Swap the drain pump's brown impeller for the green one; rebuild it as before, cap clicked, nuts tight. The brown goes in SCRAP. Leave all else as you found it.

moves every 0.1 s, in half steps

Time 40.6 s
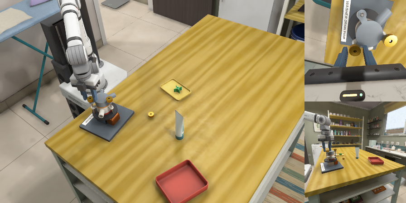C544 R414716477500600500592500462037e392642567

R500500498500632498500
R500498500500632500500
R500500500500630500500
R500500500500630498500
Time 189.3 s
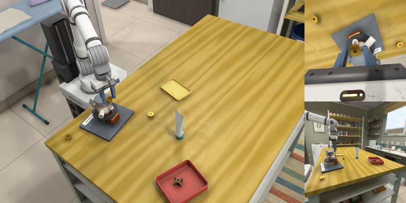C544 R435717476500600500422500438037e397643560

R500496498500408500500
R500496500500380500500
R500500500500372500500
R500500500500370502500
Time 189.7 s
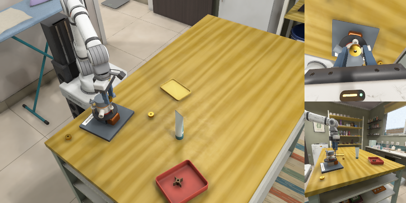C544 R435716476500600500483500401037e397643560

R500500500500370502500
R500500500500370502500
R500500500500368500500
R500500500500368500500
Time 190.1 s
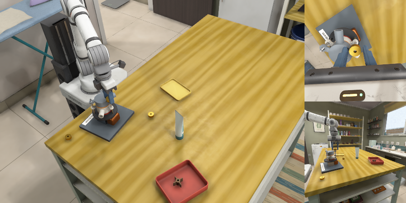C544 R435716476500600500567500425037e397643560

R500500500500370500500
R500500500500370502500
R500500500500370502500
R500500500500370502500
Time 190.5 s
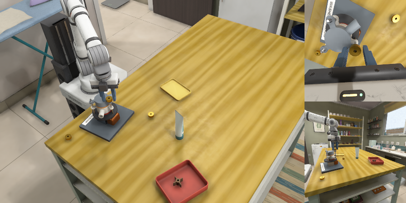C544 R435716476500600500600500506037e397643560

R500500500500370502500
R500500500500368500500
R500498500500368500500
R500498500500370502500
